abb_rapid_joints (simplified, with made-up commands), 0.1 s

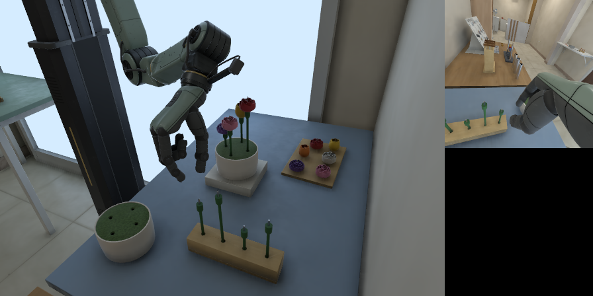R joints 24 17 98 -40 -99 94, 534 -347 186, 29 -19 -94, -54 -84 0, 12, tips 20 34 149, 21 79 150, 8 53 90, -13 48 80. Torso joints 732. Camera 802 -736 525, -37 76 -53, 91 41 -5
MoveAbsJ [23.5,16.7,97.7,-40.2,-98.8,94.1], v10, fine, tool0;
g_MoveTo 12.2;
Set_thumb [19.6,34.3,148.6];
Set_index [20.5,78.6,150.2];
Set_middle [7.9,52.7,89.7];
Set_ring [-13.2,48.4,79.8];
Set_torso [732.5];

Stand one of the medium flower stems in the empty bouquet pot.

MoveAbsJ [23.9,17.6,95.7,-40.0,-97.8,94.5], v80, fine, tool0;
g_MoveTo 11.9;
Set_thumb [19.7,34.0,148.6];
Set_index [20.8,78.3,149.6];
Set_middle [7.9,52.7,89.8];
Set_ring [-13.2,48.4,79.9];
